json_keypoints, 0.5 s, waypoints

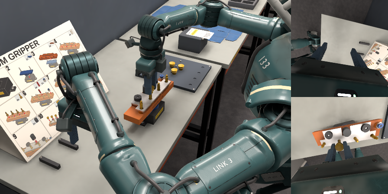R 439 29 126, 0 0 -100, 1 -100 0, 24. L 435 362 171, 1 1 -100, 100 -2 1, 76. Base. Camera 76 758 699, 37 -71 -60, -89 -46 0
{"right": {"points": [439.1, 29.7, 246.4, 438.7, 51.2, 126.3, 438.9, 7.4, 126.5]}, "left": {"points": [433.4, 360.2, 291.4, 482.7, 361.0, 172.0, 386.8, 363.0, 170.9]}, "base": [0.0, 0.0, 0.000]}

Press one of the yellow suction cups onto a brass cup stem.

{"right": {"points": [439.2, 29.9, 241.5, 438.7, 39.5, 121.5, 438.8, 19.5, 121.6]}, "left": {"points": [433.6, 360.1, 291.4, 482.9, 360.9, 171.9, 387.1, 362.9, 170.9]}, "base": [0.1, -0.1, 0.000]}
